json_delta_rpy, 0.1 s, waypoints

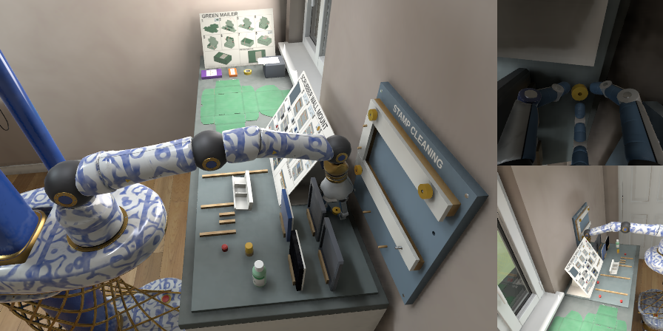R 754 55 34, 16 2 -99, 92 -37 14, 35, tips 0 -26 147, 22 13 147, -22 12 147. Base. Camera 460 -555 801, 3 74 -67, 100 -8 -4

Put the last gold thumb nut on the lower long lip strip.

{"arm": {"position": {"x": -0.5, "y": 0.8, "z": -2.3}, "rotation": {"roll": 0.2, "pitch": -0.1, "yaw": 0.5}, "thumb": {"thumb_x": 0.0, "thumb_y": -0.1, "thumb_z": 0.0}, "index": {"index_x": 0.2, "index_y": 0.5, "index_z": 0.0}, "middle": {"middle_x": -0.2, "middle_y": 0.0, "middle_z": 0.0}}, "base": {"forward": 0.0, "left": -0.1, "turn_left": -0.1}}
